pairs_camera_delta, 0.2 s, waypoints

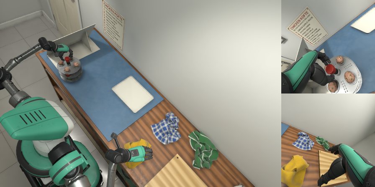R -7 329 1035, 10 46 88, 95 -29 4, 96, tips 15 -12 123, 21 106 124, 4 106 125, -13 107 122, -28 104 102. L -546 -264 1401, -12 51 85, -72 54 -43, 40, tips 15 -20 124, 24 -74 125, 7 -74 125, -9 -41 60, -21 -39 54. Base. Camera 1354, 13 -51 -85

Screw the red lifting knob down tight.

R: position x=+0 y=+0 z=+0 thumb thumb_x=+0 thumb_y=+0 thumb_z=+0 | L: position x=+0 y=+0 z=+1 rotation rx=+3.3 ry=-12.0 rz=-20.6 grip=+1 thumb thumb_x=+0 thumb_y=+0 thumb_z=+0 index index_x=+0 index_y=+0 index_z=+0 middle middle_x=+0 middle_y=+0 middle_z=+0 ring ring_x=+0 ring_y=+0 ring_z=+2 little little_x=+0 little_y=+0 little_z=+4 | base forward=+0 left=+0 turn_left=+0.0
